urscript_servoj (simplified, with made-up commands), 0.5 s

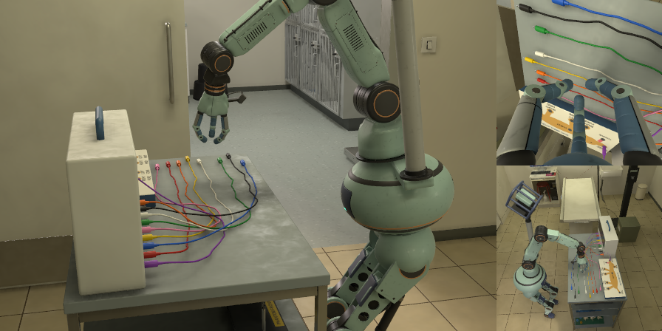R joints -14 16 105 -24 52 -58, 469 45 133, 12 -26 -96, 7 96 -25, 23, tips 0 -20 147, 17 10 147, -17 10 147. Torso joints 272. Base. Camera 329 1868 621, 2 -95 -30, -100 -1 -1
servoj([-0.2455, 0.2707, 1.8242, -0.4108, 0.8996, -1.0199])
rq_move(213)
set_thumb([0.000, -0.020, 0.147])
set_index([0.017, 0.010, 0.147])
set_middle([-0.017, 0.010, 0.147])
set_torso([0.272])
set_base([0.000, 0.000, 0.0000])

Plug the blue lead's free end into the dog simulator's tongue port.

servoj([-0.3178, 0.2450, 2.1425, -0.8698, 0.9215, -0.7213])
set_thumb([0.000, -0.019, 0.147])
set_base([0.000, 0.000, 0.0001])
